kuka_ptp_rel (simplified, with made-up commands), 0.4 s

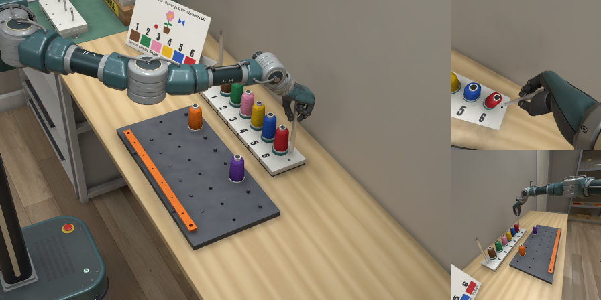R joints 84 49 -91 45 92 -46 -1, 722 -445 993, 0 0 -100, 100 -6 0, 6, tips 16 36 125, 25 56 125, 6 59 125, -10 42 60, -22 40 54. Torso joints 754. Base. Camera -129 -1621 2140, 35 66 -67, 89 -45 2

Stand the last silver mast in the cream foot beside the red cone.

PTP_REL {A1 -1.48, A2 1.18, A3 -0.03, A4 2.04, A5 -0.73, A6 1.53, A7 1.18}
GRIP(0.0)
